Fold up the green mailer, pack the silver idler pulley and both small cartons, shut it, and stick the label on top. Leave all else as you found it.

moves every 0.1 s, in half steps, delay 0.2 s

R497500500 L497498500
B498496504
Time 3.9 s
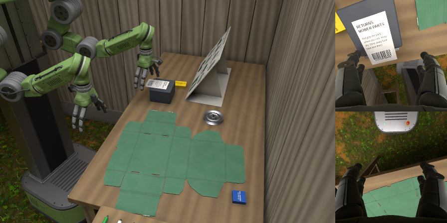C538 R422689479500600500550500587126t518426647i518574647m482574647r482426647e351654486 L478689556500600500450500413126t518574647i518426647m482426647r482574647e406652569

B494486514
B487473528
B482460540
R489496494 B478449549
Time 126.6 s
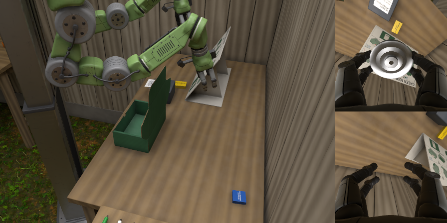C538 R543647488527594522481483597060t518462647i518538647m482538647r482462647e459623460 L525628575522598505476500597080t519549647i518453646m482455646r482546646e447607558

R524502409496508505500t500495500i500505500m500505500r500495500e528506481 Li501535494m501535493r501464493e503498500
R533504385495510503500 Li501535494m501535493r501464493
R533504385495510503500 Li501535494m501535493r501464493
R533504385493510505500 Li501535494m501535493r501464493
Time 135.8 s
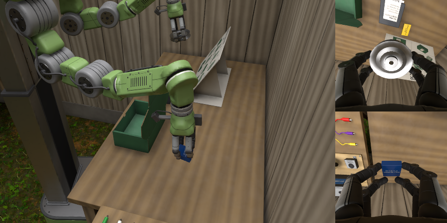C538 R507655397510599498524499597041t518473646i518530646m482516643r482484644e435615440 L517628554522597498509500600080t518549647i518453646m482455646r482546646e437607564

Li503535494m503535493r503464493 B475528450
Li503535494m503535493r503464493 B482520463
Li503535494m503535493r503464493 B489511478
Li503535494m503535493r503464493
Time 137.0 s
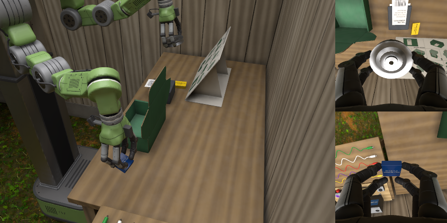C538 R471655391509599496542500591041t518473646i518530646m482516643r482484644e411615445 L509628544521597494528500596080t518549647i518453646m482455646r482546646e433607568

Li504535494m503535493r503464493
R496500505500502500500 L496500502i504535494m503535493r503464493
R483510525497514498500 L485512506500500503500i504535494m504535493r503464493
R467524548494528498500e484518523 L473528512i504535494m504535493r504464493e486528504
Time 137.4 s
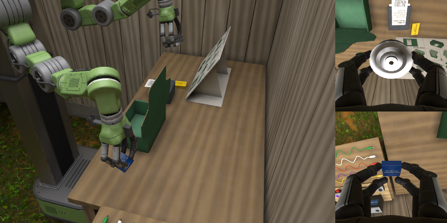C538 R471656391509599496542500591041t518473646i518530646m482516643r482484644e411615445 L510628543521598494528500596080t518549647i518453646m482455646r482546646e433607568

R457534563493538497500e479514532 L466538514501500506500i504535494m504535493r504464493e483540505
R456534565491540495500e475510534 L465542515502502507500i504535494m504535493r504464493e482538506
R458536566491540495500 L467542512502502507500i504535494m504535493r504464493
R460538566491540495500 L467544512502502507500i504535494m504535493r504464493
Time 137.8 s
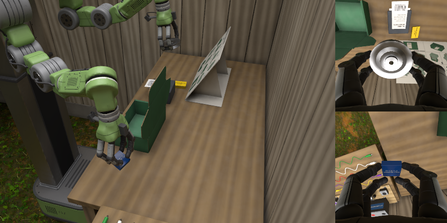C538 R466660398509599492556502583041t518473646i518530646m482516643r482484644e405619453 L505633545519598494528500596080t518549647i518453646m482455646r482546646e430612568

R466538565493540497500 L467542509501500506500i504535494m504535493r504464493
R473534566494540498500 L467542509502500507500i504535494m504535493r504464493
R485530570494538498500 L467544509502500507500t499480498i504535494m504535493r504464493
R497526574494538498500 L470544509502502507500i504535494m504535493r504464493
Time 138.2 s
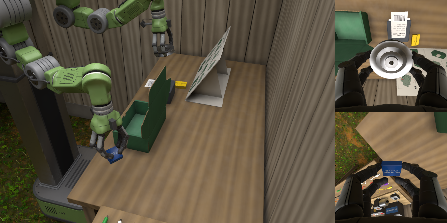C538 R458668413508598482580504560041t518473646i518530646m482516643r482484644e391627469 L498644547514599495529500596080t518549647i518453646m482455646r482546646e424619571

R507524577495540496500 L472544506501502506500i504535494m504535493r504464493
R515522581494540495500 L475548503502500507500i504535494m504535493r504464493
R516522582493540497500 L477550500502500507500i504535494m504535493r504464493
R516522582494540498500 L481550498502500507500i504535494m504535493r504464493
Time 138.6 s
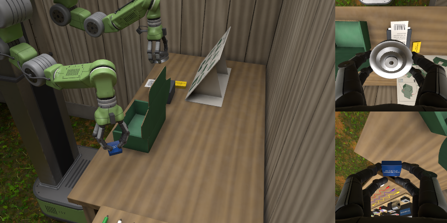C538 R458674428505597476593504535041t518473646i518530646m482516643r482484644e387628477 L492653548510599497530500596080t518549647i518453646m482455646r482546646e419624572

R516520582495540496500 L484550495501500506500i504535494m504535493r504464493e488518503
R518520583495540496500 L485550493501500506500i504535494m504535493r504464493
R522520592494538495500 L484550495501500506500i504535494m504535493r504464493
R525520600495538496500 L485550493501500506500i504535494m504535493r504464493
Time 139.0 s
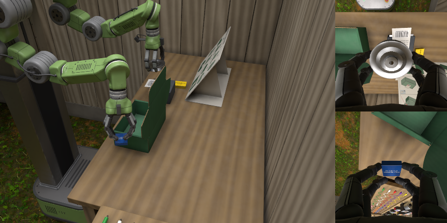C538 R462678445499595470600504508041t518473646i518530646m482516643r482484644e388627480 L489664548505600498529500596080t518549647i518453646m482455646r482546646e416628572

R530518606495538496500 L487550494503500505500i504535494m504535493r504464493
R530516603495536496500 L487548494503500505500i504535494m504535493r504464493
R519512572498524496500 L490530497i504535494m504535493r504464493
R506504531 L494510498i504535494m504535493r504464493
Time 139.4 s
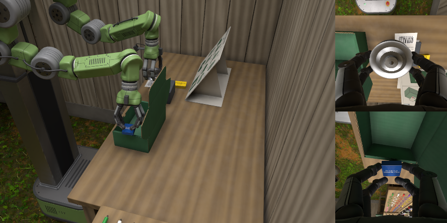C538 R467683465492594467598501481041t518473646i518530646m482516643r482484644e396624485 L486675546501600500529500596080t518549647i518453646m482455646r482546646e415632572

L496498499i504535494m504535493r504464493
Li504535494m504535493r504464493
Re506534499 Li504535494m504535493r504464493
Re506534499 Li504535494m504535493r504464493
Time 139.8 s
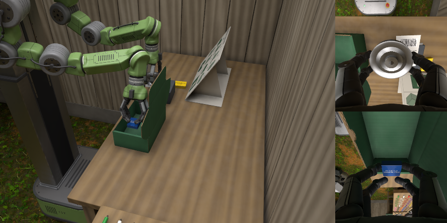C538 R469684471491594467596500474041t518473646i518530646m482516643r482484644e397623486 L485678546500600500529500596080t518549647i518453646m482455646r482546646e415633572

R501500498 Li504535494m504535493r504464493
R500500497 Li504535494m504535493r504464493
Re506534499 Li504535494m504535493r504464493
Re504534501 Li504535494m504535493r504464493
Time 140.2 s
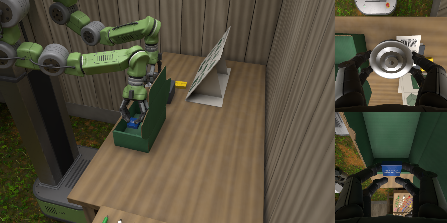C538 R469684471491594467597500474041t518473646i518530646m482516643r482484644e398624486 L485678546500600500529500596080t518549647i518453646m482455646r482546646e415633572

R498498499 Li504535494m504535493r504464493
Li504535494m504535493r504464493
R500512500 Li504535494m504535493r504464493
R500542500 Li504535494m504535493r504464493
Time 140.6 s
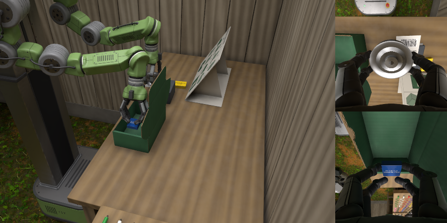C538 R469684471491594467597500474041t518473646i518530646m482516643r482484644e398624486 L485678546500600500529500596080t518549647i518453646m482455646r482546646e415633572

R501566498 Li504535494m504535493r504464493
R501574498 Li504535494m504535493r504464493
R500572497 Li504535494m504535493r504464493
R498566496 Li504535494m504535493r504464493
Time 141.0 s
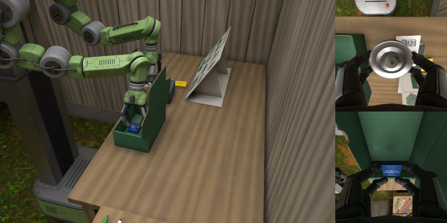C538 R470694471491594467596500474041t518473646i518530646m482516643r482484644e399628486 L485678546500600500529500596080t518549647i518453646m482455646r482546646e415633572

R500556497 Li504535494m504535493r504464493
R498540499 Li504535494m504535493r504464493
R497524500 Li504535494m504535493r504464493
R497510500 Li504535494m504535493r504464493
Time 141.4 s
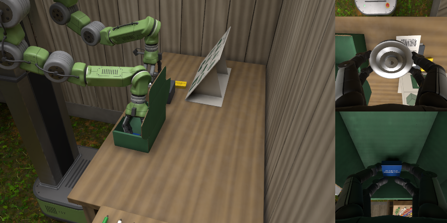C538 R470707470491594467596500474041t518473646i518530646m482516643r482484644e401632486 L485678546500600500529500596080t518549647i518453646m482455646r482546646e415633572

Li504535494m504535493r504464493
Li504535494m504535493r504464493
Li504535494m504535493r504464493
Rt500504499i500493499 Li504535494m504535493r504464493
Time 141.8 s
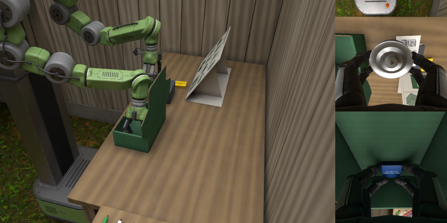C538 R470709470491594467597500474041t518473646i518530646m482516643r482484644e401632486 L485678546500600500529500596080t518549647i518453646m482455646r482546646e415633572

Rt500501500i500499500 Li504535494m504535493r504464493
Rt500499500i500501500m500501500r500499500 Li504535494m504535493r504464493
Rt500499500i500502500m500502500r500498500 Li504535494m504535493r504464493
Rt500498500i500502500m500503500r500497500 Li504535494m504535493r504464493
Rt500497500i500503500m500504500r500496500 Li504535494m504535493r504464493
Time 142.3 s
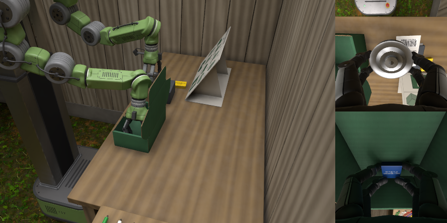C538 R470709470491594467597500474045t518471646i518532646m482517643r482484644e400632486 L485678546500600500529500596080t518549647i518453646m482455646r482546646e415633572

Rt500492500i500509500m500514502r500486502 Li504535494m504535493r504464493
Rt500494500m500515502r500485502 Li504535494m504535493r504464493
Ri500505500m500514502r500485502 Li504535494m504535493r504464493
Ri500499500m500509501r500490501 Li504535494m504535493r504464493
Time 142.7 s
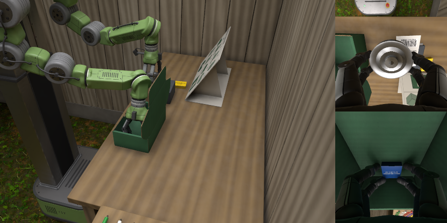C538 R470709470491594467597500474058t518465646i518539646m482527645r482473645e400632486 L485678546500600500529500596080t518549647i518453646m482455646r482546646e415633572

R497490500i500497500m500505501r500495501 Li504535494m504535493r504464493
R497472500i500496500m500502501 Li504535494m504535493r504464493
R498456503 Li504535494m504535493r504464493
R498450503 Li504535494m504535493r504464493
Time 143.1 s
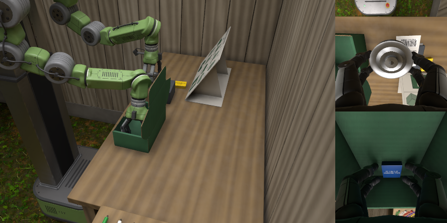C538 R470707470491594467597500474057t518464646i518538646m482536646r482464646e400632486 L485678546500600500529500596080t518549647i518453646m482455646r482546646e415633572

R495440503 L497498498i504535494m504535493r504464493
R493422502 L497498495i504535494m504535493r504464493
R491412493502496501500 L495498491i504535494m504535493r504464493
R483422473503486502500 L496498489i504535494m504535493r504464493
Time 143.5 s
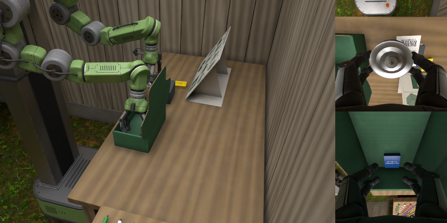C538 R469694471492594467597499474056t518464646i518536646m482536647r482464646e398627486 L485678545500600500529500596080t518549647i518453646m482455646r482546646e415633572

R476440453504476501500e467504487 L494500488i504535494m504535493r504464493e502498497
R475462442507470501500e478510493 L494500488i504535494m504535493r504464493e502500497
R474474436507468501500 L494500488i504535494m504535493r504464493
R474478436507468501500 L496496489i504535494m504535493r504464493
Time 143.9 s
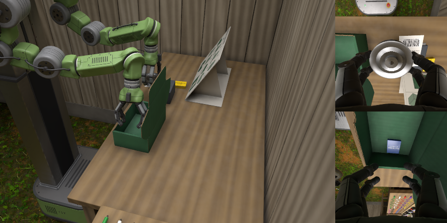C538 R466682463496595470599501488056t518464646i518536646m482536647r482464646e391626483 L484679543500600500529500596080t518549647i518453646m482455646r482546646e415633572

R472482436507466501500 L496498489i504535494m504535493r504464493
R474480436507466501500 L495500491i504535494m504535493r504464493
R474480436507466501500 L495500491i504535494m504535493r504464493
R474478436507466501500 L495500491i504535494m504535493r504464493
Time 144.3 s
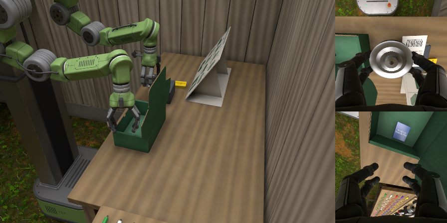C538 R462678451502597475600501509056t518464646i518536646m482536647r482464646e386627481 L484679541500600500529500596080t518549647i518453646m482455646r482546646e415633571

R478484447504472501500 L496498492i504535494m504535493r504464493
R487490472 Li504535494m504535493r504464493
R496496492500496500500 L498498499i504535494m504535493r504464493
R499498502 Li504535494m504535493r504464493
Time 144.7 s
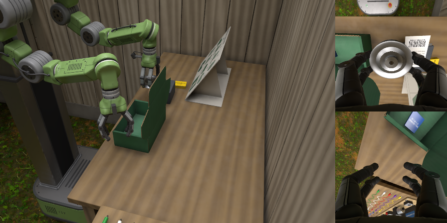C538 R457675440506598480595500530056t518464646i518536646m482536647r482464646e383627479 L483679539500600500529500596080t518549647i518453646m482455646r482546646e415633571

Li504535494m504535493r504464493
Li504535494m504535493r504464493
Li504535494m504535493r504464493
R496498502 Li504535494m504535493r504464493
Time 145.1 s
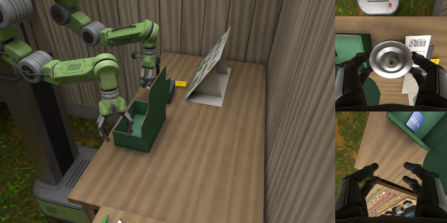C538 R457675440507598480595500531056t518464646i518536646m482536647r482464646e382627479 L483679539500600500529500596080t518549647i518453646m482455646r482546646e415633571

Li504535494m504535493r504464493
Li504535494m504535493r504464493
Li504535494m504535493r504464493
Li504535494m504535493r504464493
R499498502500498500500 L498498496i504535494m504535493r504464493
R501496496500486500500 L490500464i504535494m504535493r504464493
R502492488502472501500 L482504427i504535494m504535493r504464493
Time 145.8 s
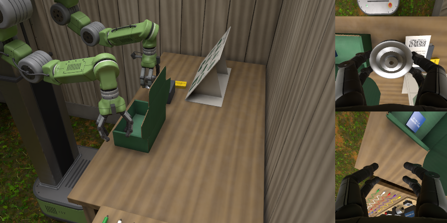C538 R457674440507598480595500531056t518464646i518536646m482536647r482464646e382627479 L483679539500600500529500596080t518549647i518453646m482455646r482546646e415633570

R501488483502462501500 L478508403i504535494m504535493r504464493
R501488483502460501500 L477508400i504535494m504535493r504464493
R502490484500460500500 L477508400i504535494m504535493r504464493
R501488486500460500500 L477508400i504535494m504535493r504464493
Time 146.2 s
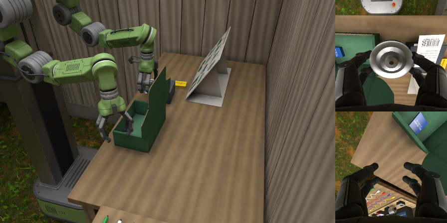C538 R458673437510598482587500549056t518464646i518536646m482536647r482464646e383628478 L480681524500600501529499596080t518549647i518453646m482455646r482546646e417632565

R501486486500460500500 L476512402i504535494m504535493r504464493
R504486485500460500500 L478516406i504535494m504535493r504464493
R504488485500460503500 L486536428i504535494m504535493r504464493
R501488486500460503500 L496558451i504535494m504535493r504464493
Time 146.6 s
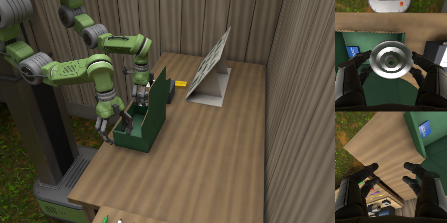C538 R459671434514598486570500572056t518464646i518536646m482536647r482464646e384628477 L476683504500600501529499596080t518549647i518453646m482455646r482546646e421630555

R501488486502462501500 L503574477i504535494m504535493r504464493
R503488487500462500500 L505578494i504535494m504535493r504464493
R503488487500460500500 L505576504i504535494m504535493r504464493
R503488487500460500500 L502570504i504535494m504535493r504464493
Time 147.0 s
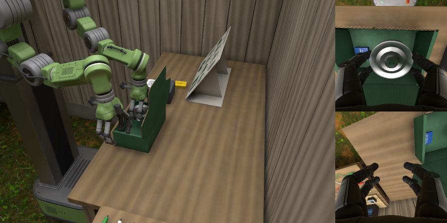C538 R460669431516598491547500588056t518464646i518536646m482536647r482464646e386628474 L475696494499600501529499596080t518549647i518453646m482455646r482546646e423634550

R501488486502462501500 L501554506i504535494m504535493r504464493
R503488487502462501500 L499538504i504535494m504535493r504464493
R500490490500474500500 L500520503i504535494m504535493r504464493
Li504535494m504535493r504464493
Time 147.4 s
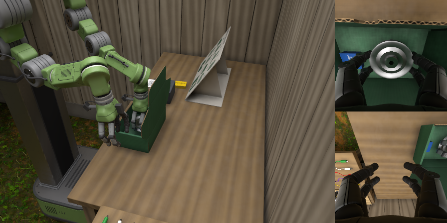C538 R461667428517598497521500598056t518464646i518536646m482536647r482464646e389627471 L476709494500600501529500596080t518549647i518453646m482455646r482546646e424637550

Li504534495m504534494r504464494
Li504535495m504534494r504464494
R500498503 Li504535495m504534494r504464494
Li504535494m504534493r504464493
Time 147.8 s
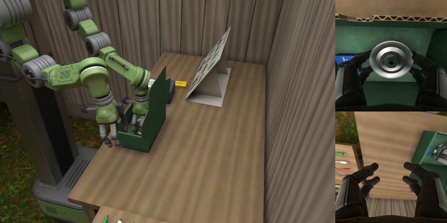C538 R461666426518598498512500599056t518464646i518536646m482536647r482464646e390627471 L476711494500600500529500596080t518549647i518453646m482455646r482546646e424637550

L499500504500502500500t499489500i502520499m502520498r502479498
Lt500499500i500502500m500502500r500498500
Lt500501500i500499500m500499500r500501500
Lt500501500i500499500m500499500r500501500
